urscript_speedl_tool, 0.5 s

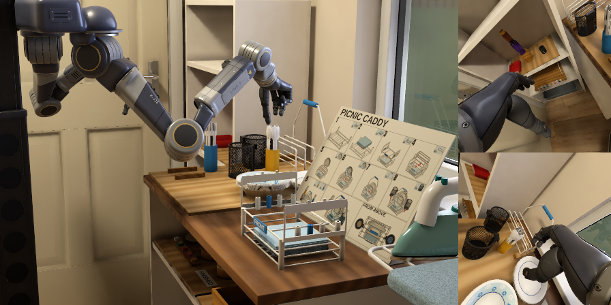R 128 314 1803, 11 98 16, 45 -19 87, 56, tips 15 11 124, 24 83 125, 6 82 125, -10 40 66, -22 39 60. L -295 353 2123, 0 100 0, -83 0 -55, 96, tips 15 12 123, 21 -106 124, 4 -106 125, -13 -107 122, -28 -104 102. Base. Camera 530, 0 23 97, 100 0 0

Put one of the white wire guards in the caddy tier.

speedl(in_tool([0.071, 0.157, 0.066, 0.03, 0.15, -0.60]), a=5) # right
rq_move(106) # right
set_thumb([0.000, 0.000, 0.000]) # right
set_index([0.000, 0.000, 0.000]) # right
set_middle([0.000, 0.000, 0.000]) # right
set_ring([0.000, 0.000, 0.000]) # right
set_little([0.000, 0.000, 0.000]) # right
speedl(in_tool([0.000, -0.001, 0.000, 0.00, 0.00, 0.00]), a=5) # left
rq_move(0) # left
set_thumb([0.000, 0.000, 0.000]) # left
set_index([0.000, 0.000, 0.000]) # left
set_middle([0.000, 0.000, 0.000]) # left
set_ring([0.000, 0.000, 0.000]) # left
set_little([0.000, 0.000, 0.000]) # left
set_base([0.000, 0.000, 0.000])
